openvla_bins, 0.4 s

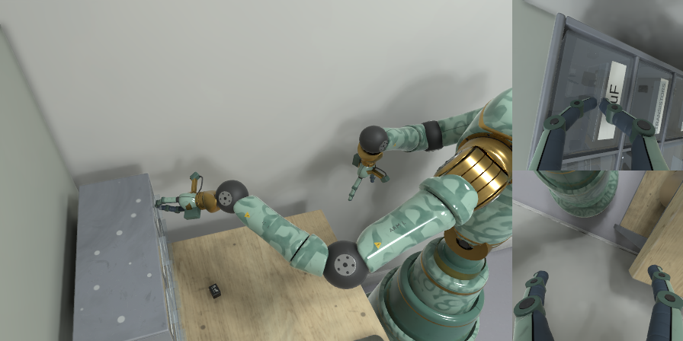R 286 49 1077, 2 72 69, -74 48 -48, 83, tips 0 -50 96, 0 49 97. L -206 78 858, -92 15 37, 39 46 80, 0, tips 0 5 96, 0 -5 97. Camera 893, 0 -71 -71

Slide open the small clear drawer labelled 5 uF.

128 128 128 128 128 128 255 128 128 128 128 128 128 145 125 132 128 128 128 0 128 128 128 128 128 128
